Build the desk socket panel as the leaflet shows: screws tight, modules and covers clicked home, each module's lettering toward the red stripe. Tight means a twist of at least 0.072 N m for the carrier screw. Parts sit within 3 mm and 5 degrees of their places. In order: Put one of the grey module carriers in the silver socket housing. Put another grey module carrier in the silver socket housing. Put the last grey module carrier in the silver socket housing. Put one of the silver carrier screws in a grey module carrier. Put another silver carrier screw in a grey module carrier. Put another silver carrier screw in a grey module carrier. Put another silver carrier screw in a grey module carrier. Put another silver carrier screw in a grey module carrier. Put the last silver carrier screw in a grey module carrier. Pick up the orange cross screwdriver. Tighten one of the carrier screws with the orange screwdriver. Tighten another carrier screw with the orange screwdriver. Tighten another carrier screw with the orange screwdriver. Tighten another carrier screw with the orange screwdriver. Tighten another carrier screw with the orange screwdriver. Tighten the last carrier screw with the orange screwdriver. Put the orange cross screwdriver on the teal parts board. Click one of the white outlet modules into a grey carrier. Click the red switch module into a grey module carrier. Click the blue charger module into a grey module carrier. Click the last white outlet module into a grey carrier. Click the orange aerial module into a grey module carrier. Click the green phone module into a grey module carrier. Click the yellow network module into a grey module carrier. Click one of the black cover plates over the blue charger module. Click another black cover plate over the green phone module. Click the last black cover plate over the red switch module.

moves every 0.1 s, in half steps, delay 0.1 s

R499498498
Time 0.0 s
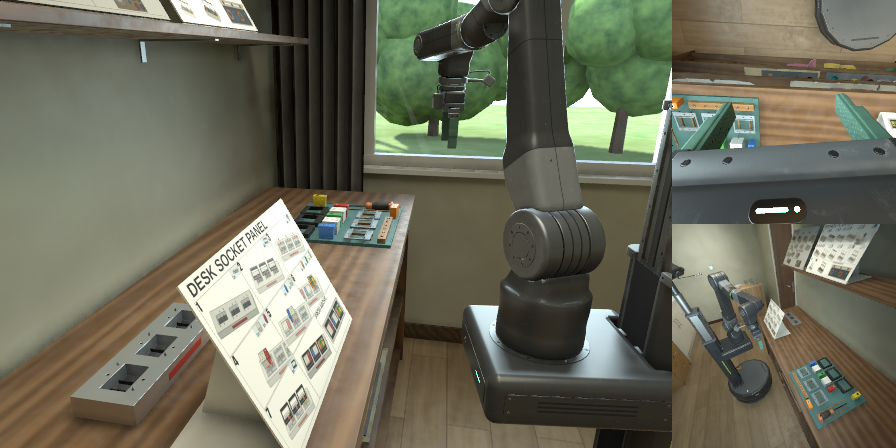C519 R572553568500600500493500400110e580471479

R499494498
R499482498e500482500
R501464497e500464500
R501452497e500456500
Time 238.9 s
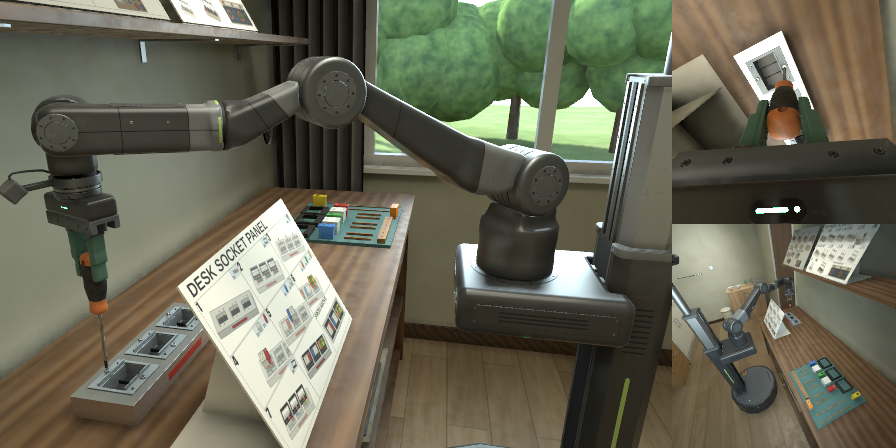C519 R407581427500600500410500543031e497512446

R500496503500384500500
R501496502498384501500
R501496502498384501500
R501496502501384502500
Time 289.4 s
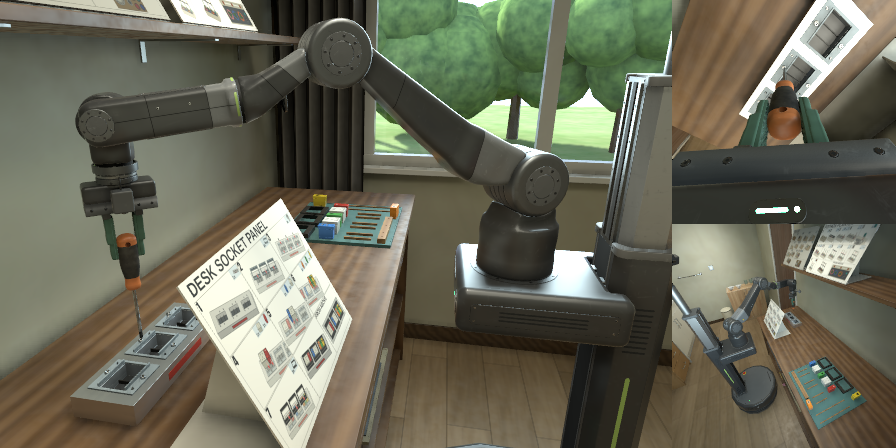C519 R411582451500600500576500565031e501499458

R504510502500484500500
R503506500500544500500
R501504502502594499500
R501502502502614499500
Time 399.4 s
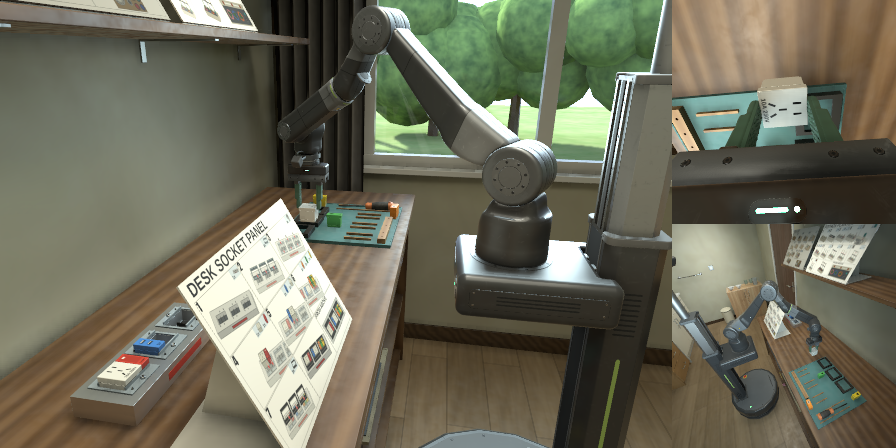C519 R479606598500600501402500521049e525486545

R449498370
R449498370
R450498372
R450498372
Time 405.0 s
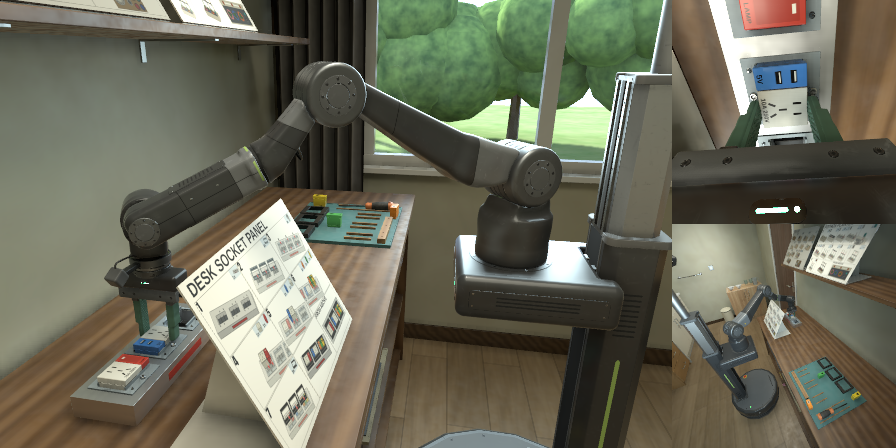C519 R420622452499600500402499521049e499514463

hold
hold
hold
hold
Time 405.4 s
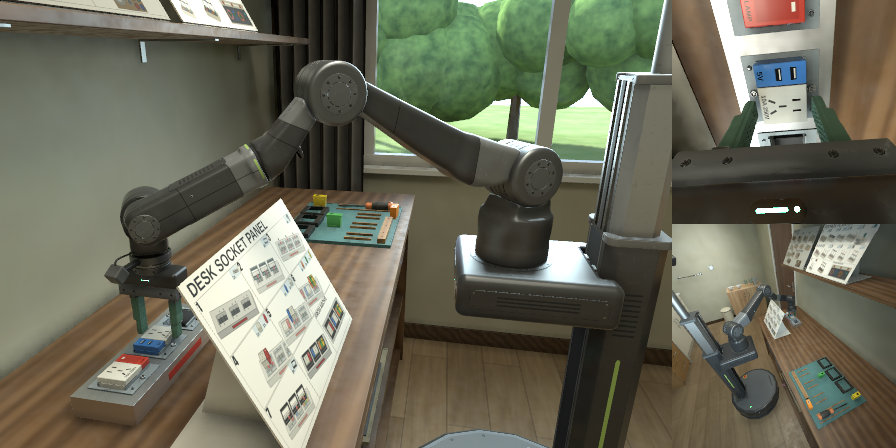C519 R420621453499600500402499521059e499514463

hold
R504486502500500500503
R504472509500498500500
R518464544500494500500
R534464585500488500500
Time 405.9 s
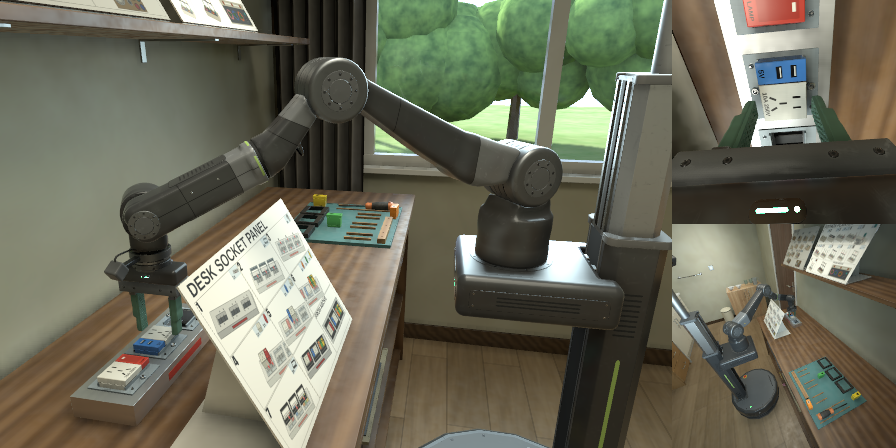C519 R420619453499600500402500520059e499512464

R545474612500484500500
R549488621500482500500
R552496624500482500500
R552496624500482500500
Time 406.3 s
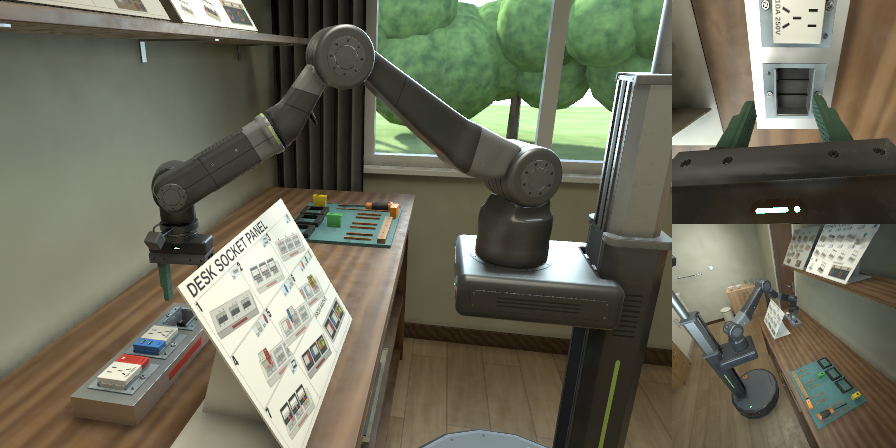C519 R429614475499600500400499509062e503499476

R553496623502482499500
R555498622502482499500
R558498622502482499500
R559498621500480500500
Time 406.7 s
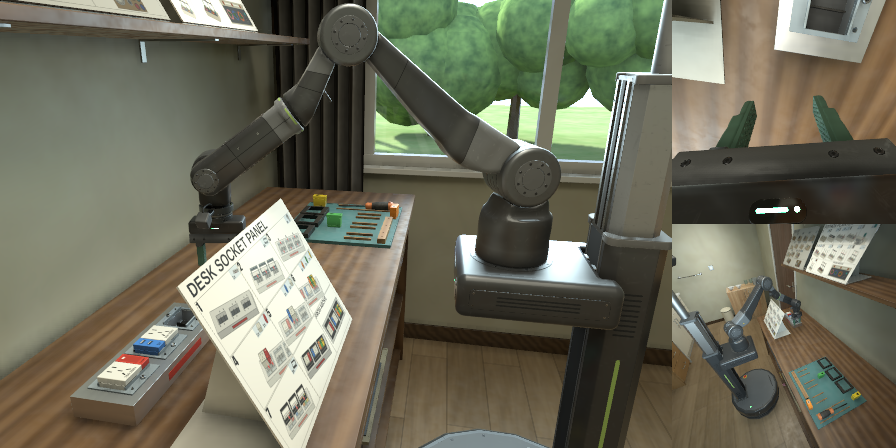C519 R440613502500600500400500495062e507490491

R561498620500480500500
R562498618502478499500
R564498617502478499500
R566500616502478499500
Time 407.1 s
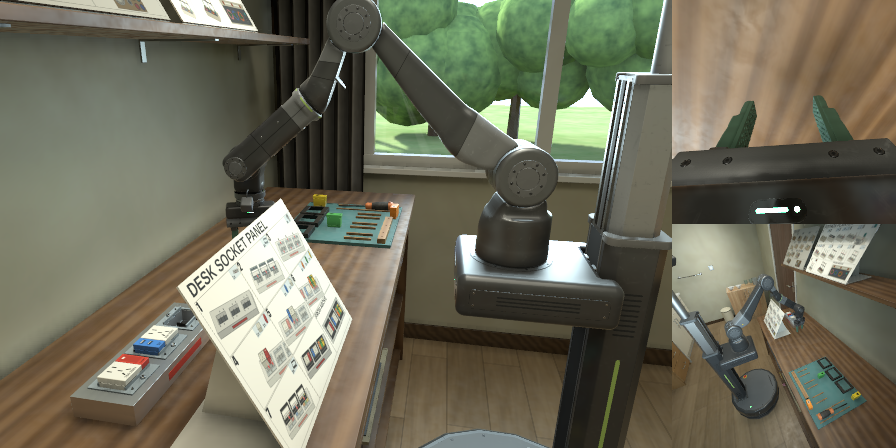C519 R453613529500600499402500479062e511485506

R567500615500478500500
R569500613500478500500
R573500613502478499500
R572500611503478500500
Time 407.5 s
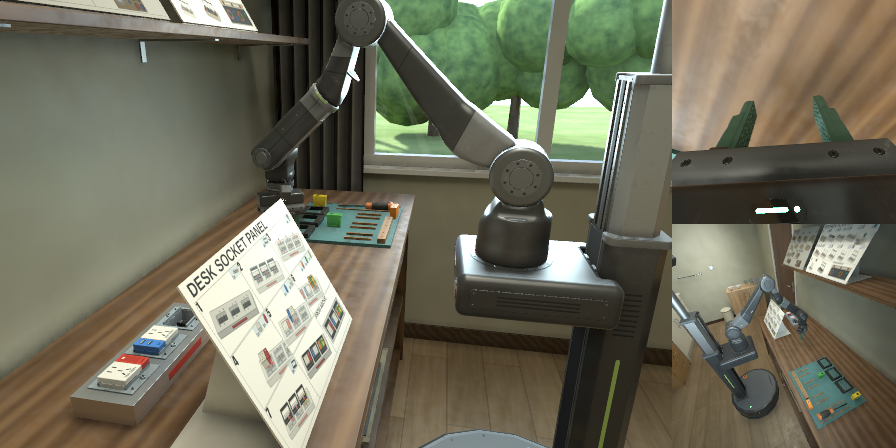C519 R468613554500600499407500463062e517483522

R574502610503476500500
R575502609502476499500
R577502607502476499500
R578502606500476500500
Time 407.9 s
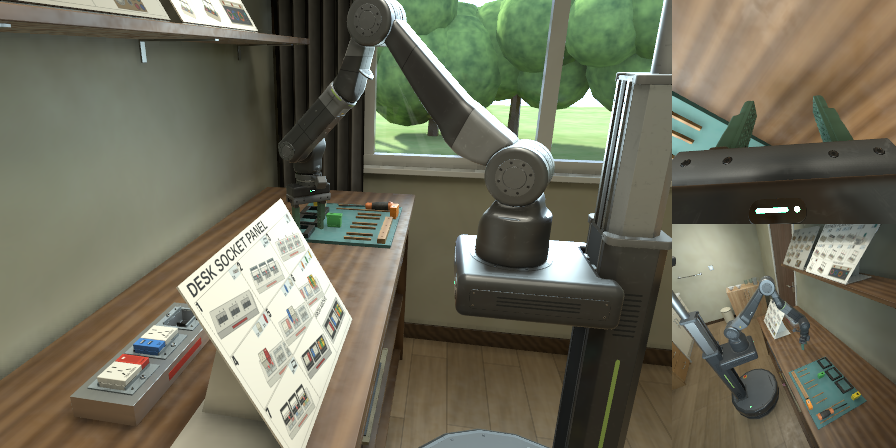C519 R486614582500600500416500445062e526483541

R580502605500474500500
R580502605502474499500
R582502604502476499500
R582502604502476499500
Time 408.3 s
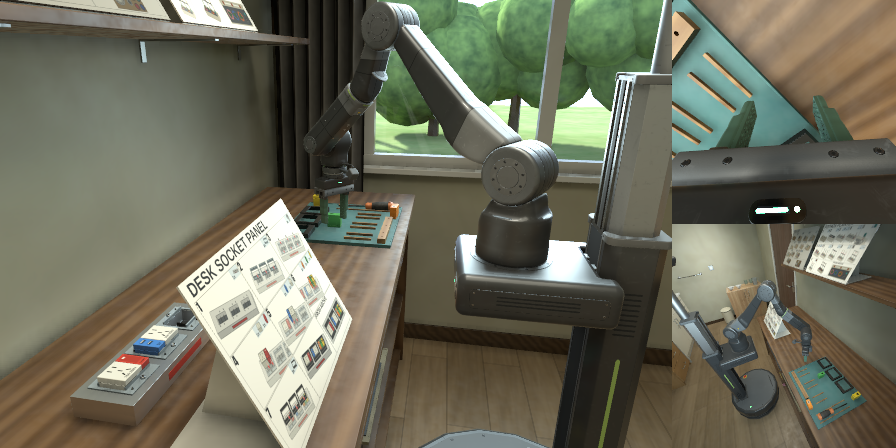C519 R501615603500600500427500432062e533485552

R582502604503474500500
R582502601501474502500
R582502601500474500500
R583502603502474499500
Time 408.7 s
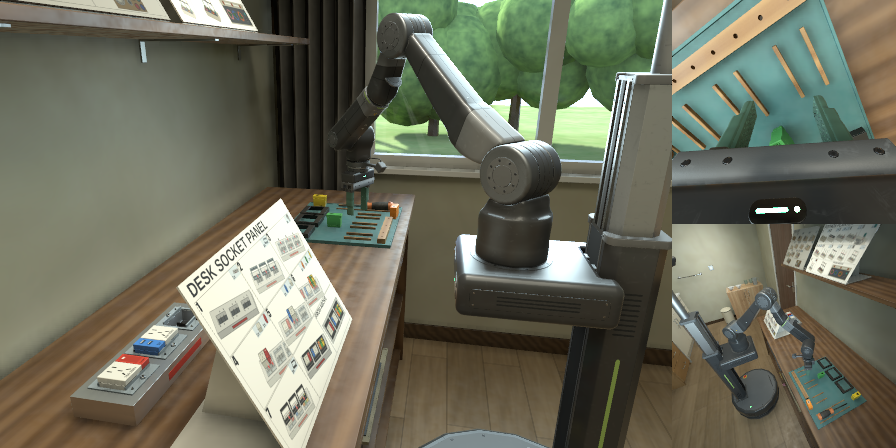C519 R521616629499600499443499418062e545492570

R585502601502476499500
R584502600502476499500
R580502598502476499500
R575502591502476499500
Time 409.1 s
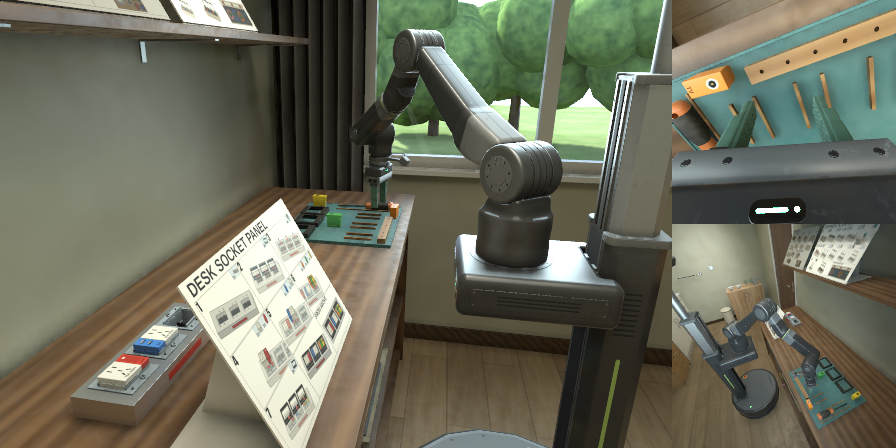C519 R540617652500600500460500408062e555501582

R558500566501482502500
R535500539501490502500
R515498516502496499500
hold
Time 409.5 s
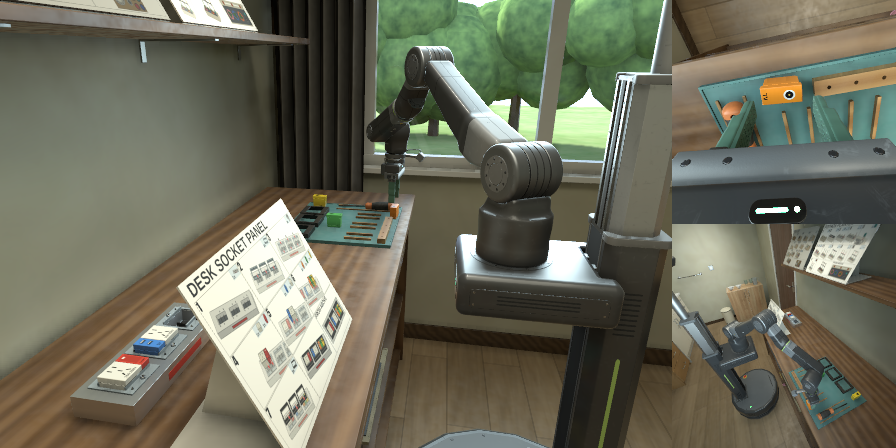C519 R550617665499600500470499404062e560507588

hold
hold
hold
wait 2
R501498494
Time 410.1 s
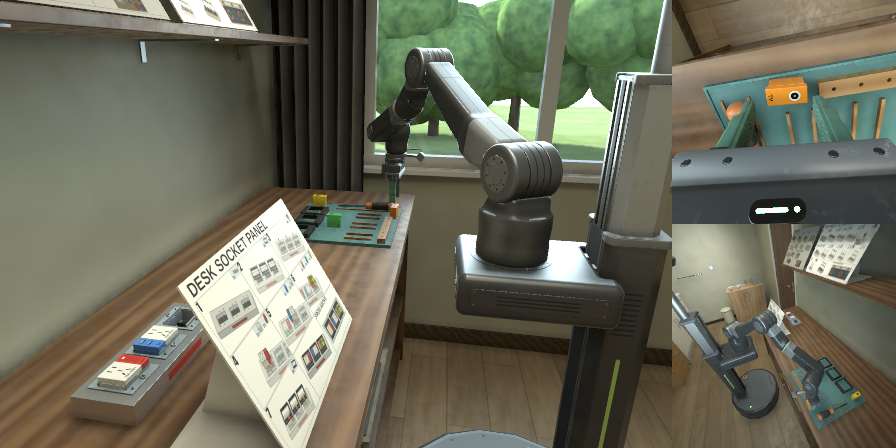C519 R550617665500600500471500404062e560507588

hold
hold
hold
R502514496
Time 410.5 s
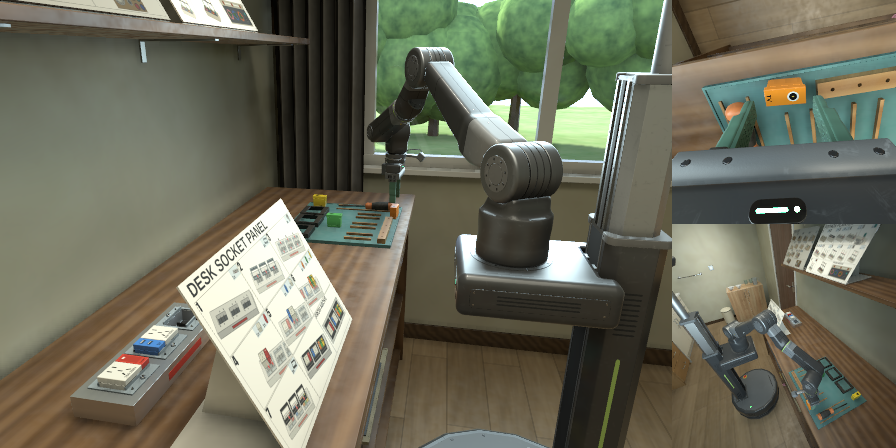C519 R550617665500600500471500404062e560507588

R504528495
R502532496
R500524497
R500512497
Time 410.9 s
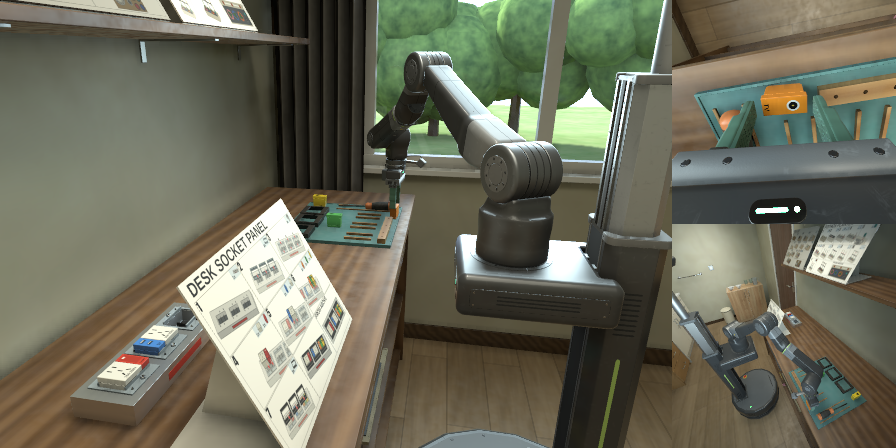C519 R550624664500600500471500404062e560510589

hold
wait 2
R502498499500498500460
R502498499500498500460
R500498497500500500460
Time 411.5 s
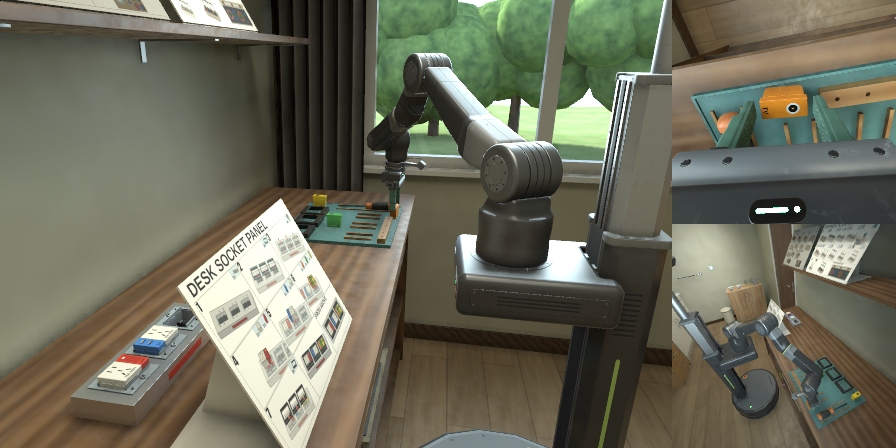C519 R550624664500600500471500404062e560511589

R500498497
R500498497501500502460
R502498499501500502490
R502472499500500500490
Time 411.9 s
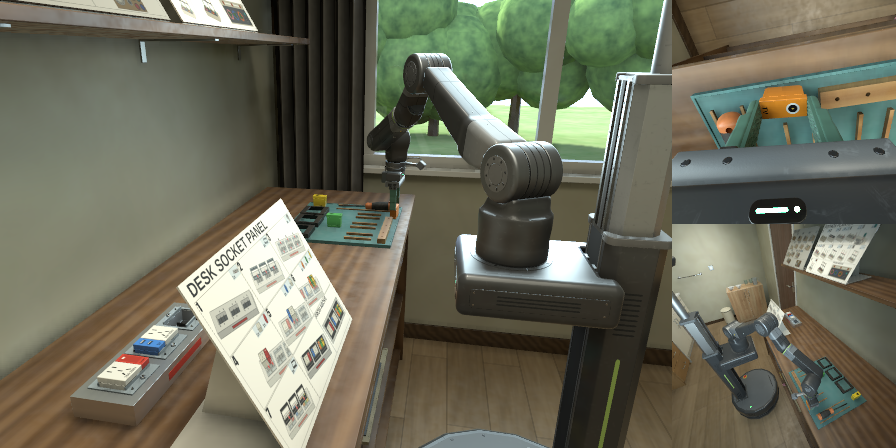C519 R550624664500600500471500404049e560511589

R500424497500500500490
R485402477500506500500
R457420437500514500500
R434452407500520500500
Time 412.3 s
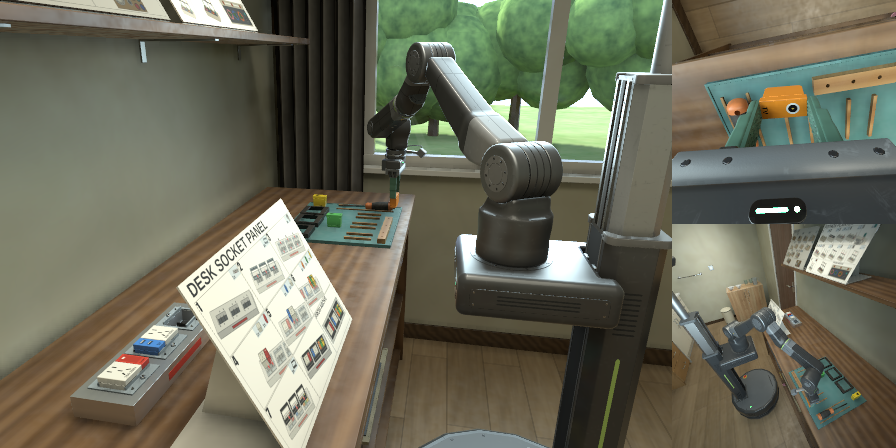C519 R548609661500600501468500405049e559497581

R423478393500526500500
R421494389498528501500
R421498389498526501500
R421496389498526501500
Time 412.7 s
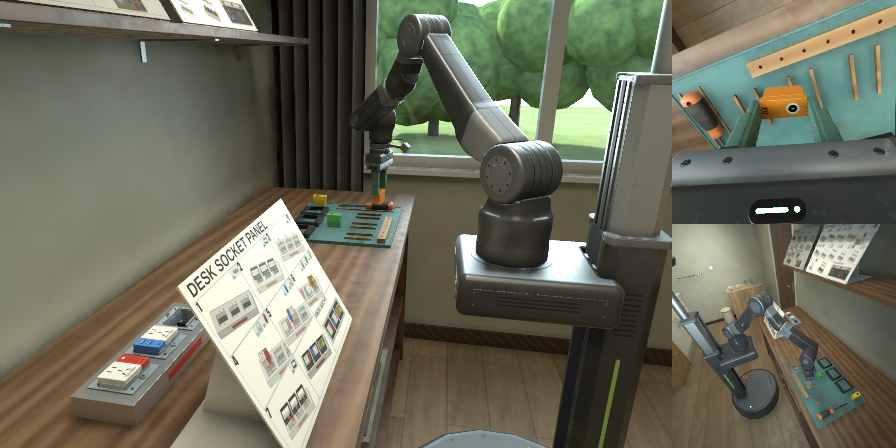C519 R533605641500600501453501412049e552488571

R420496388498526501500
R420496388498526501500
R422496388500526500500
R422496388500526500500
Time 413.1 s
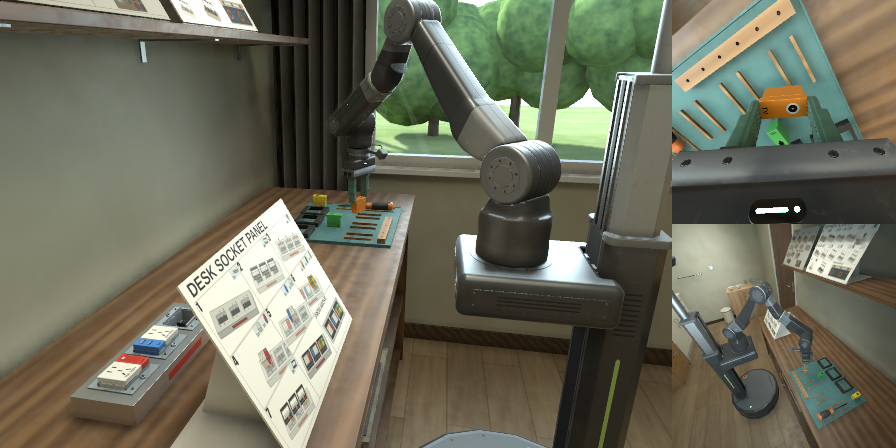C519 R515605616500600500436500423049e543480557

R422496388498526501500
R422496388498526501500
R422496388498526501500
R424498387498526501500
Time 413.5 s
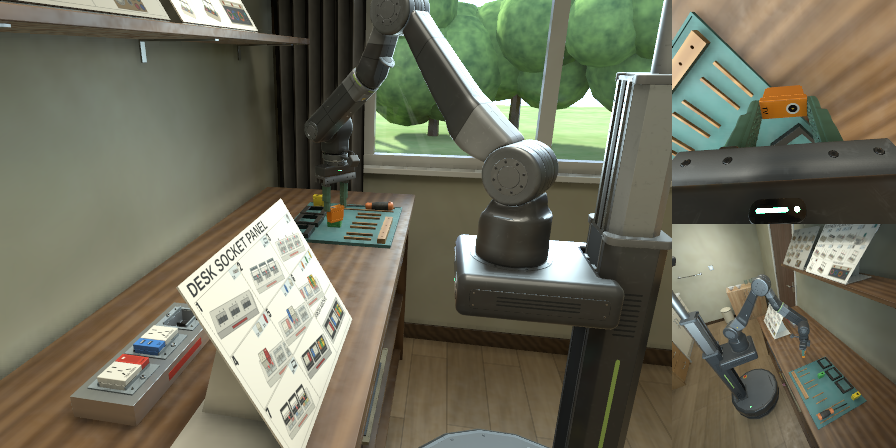C519 R497604592500600501422500437049e535476542

R424498387500526500500
R424498387500526500500
R426498386498524501500
R427498385498524501500
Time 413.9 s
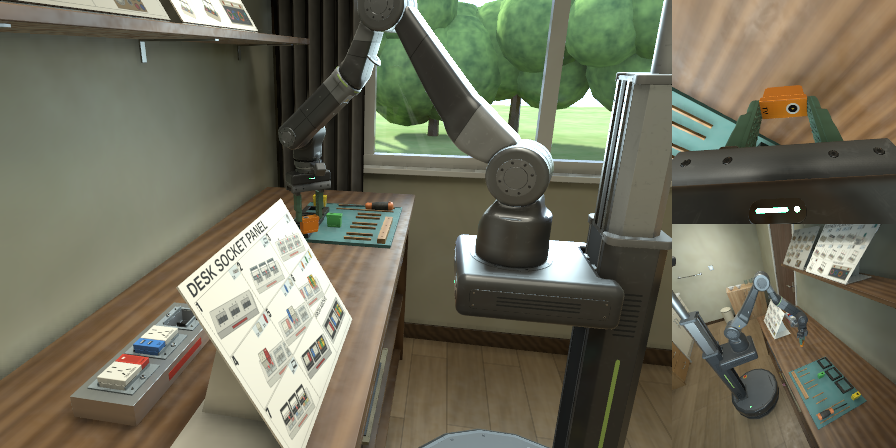C519 R480604567500600501411501454049e527476527

R427498385498524501500
R429500383498524501500
R430500385498524501500
R432498384501526502500
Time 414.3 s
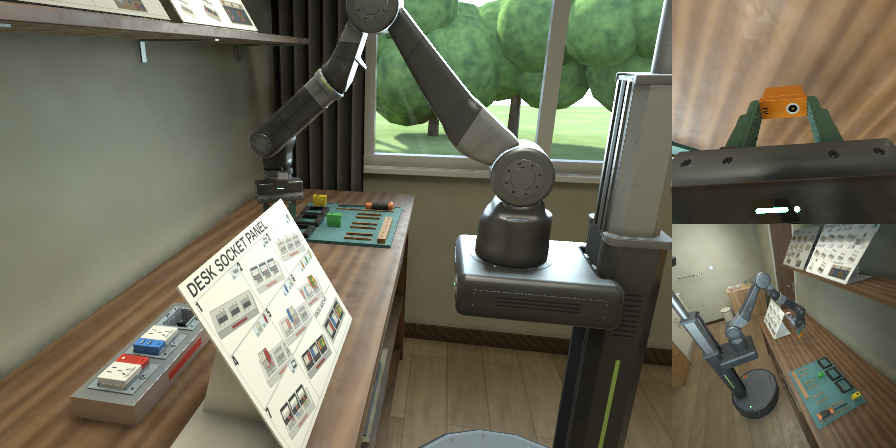C519 R464604542500600500404500471049e520477513

R433500383500526500500
R435500381498524501500
R435500381498522501500
R436500380498522501500
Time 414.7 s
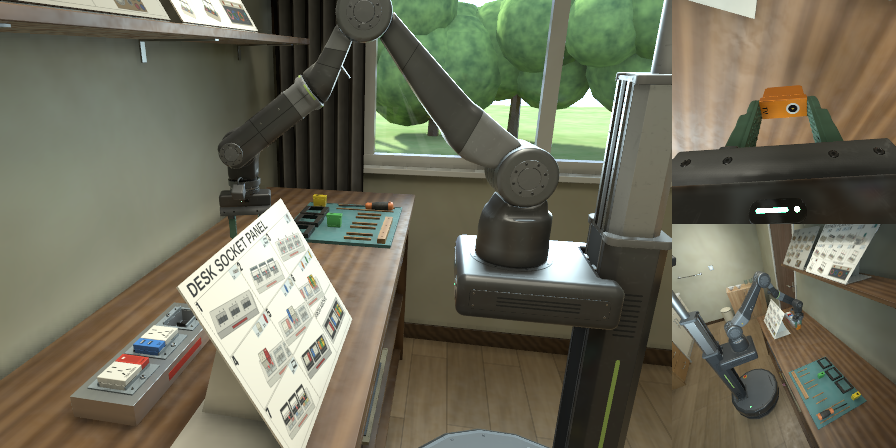C519 R449605516500600501401500490049e513482498

R439502380498522501500
R441502379498522501500
R441502379498522501500
R447510387500520500500
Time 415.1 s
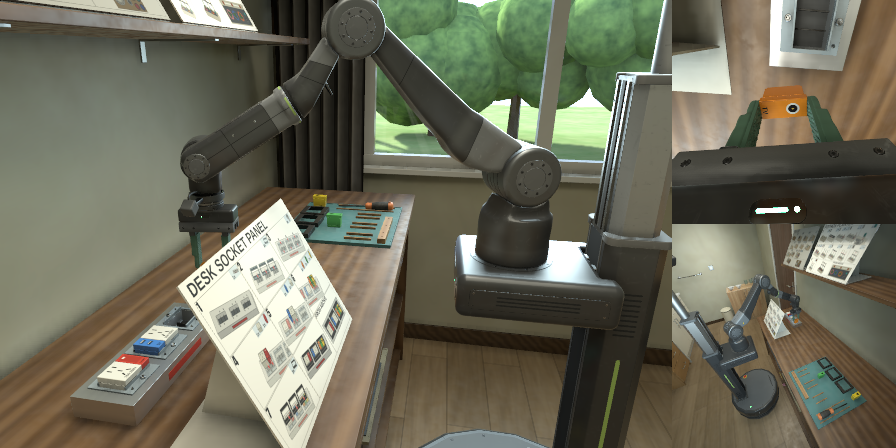C519 R434605489500600500400500507049e508490484

R453524402501518502500
R466528433500512503500
R485522471
R499512496
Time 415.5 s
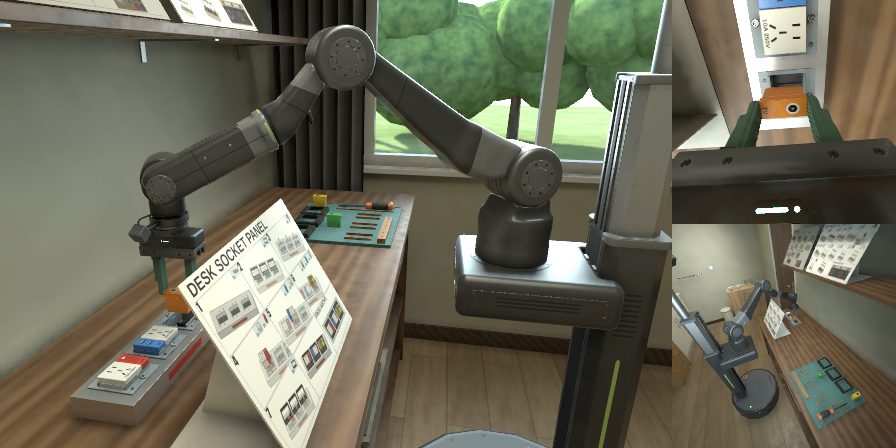C519 R424610468500600501402500520049e503501472

hold
hold
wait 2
R502498503
R502498506
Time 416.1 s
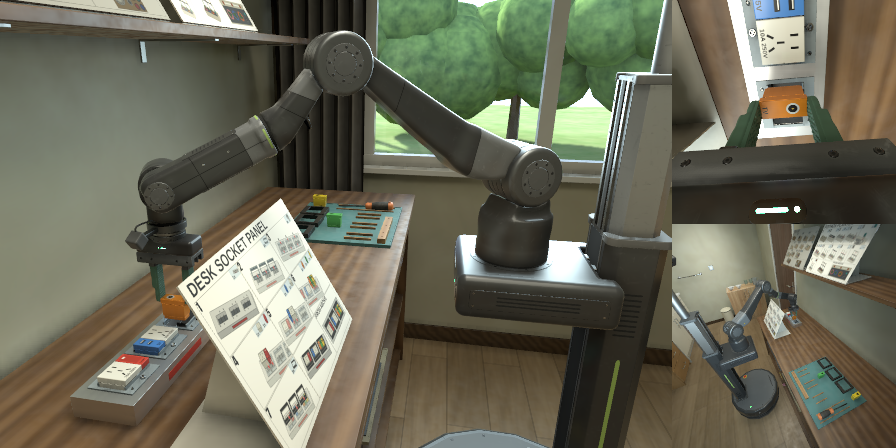C519 R423612467500600500402499520049e502503471

hold
R502496503
hold
R504498502
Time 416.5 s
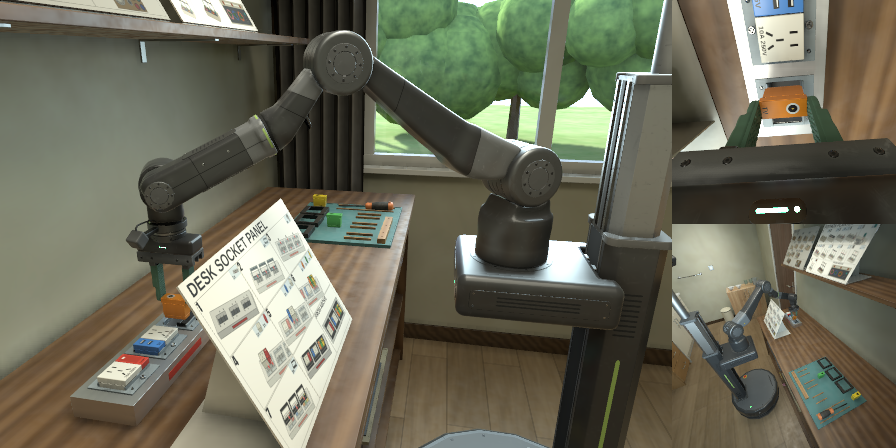C519 R423611467500600500402499520049e502502472

hold
R501510504
R499524506497500500500
R498532504
R500530503
